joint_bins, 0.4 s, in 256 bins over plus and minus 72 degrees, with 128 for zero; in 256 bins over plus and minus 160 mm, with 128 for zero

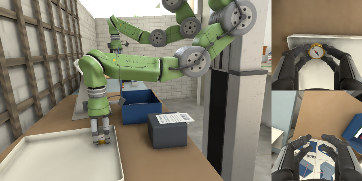R joints 30 -30 96 52 107 163 -38, 402 -383 1017, 0 0 -100, -42 91 0, 26, tips 18 -21 147, 18 21 146, -18 21 146, -18 -21 146. L joints -1 -19 53 64 41 -121 -41, 461 189 818, 1 0 -100, -11 99 0, 30, tips 19 22 146, 18 -24 146, -18 -21 146, -18 20 146. Torso joints 753. Base. Camera 374 739 1112, -7 -97 -24, -99 9 -5

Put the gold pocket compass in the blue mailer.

128 128 128 128 128 128 128 52 128 128 128 128 128 128 128 128 128 128 128 128 129 118 152 129 144 103 143 29 128 128 128 128 128 128 128 128 128 128 128 128 128 128 128 128
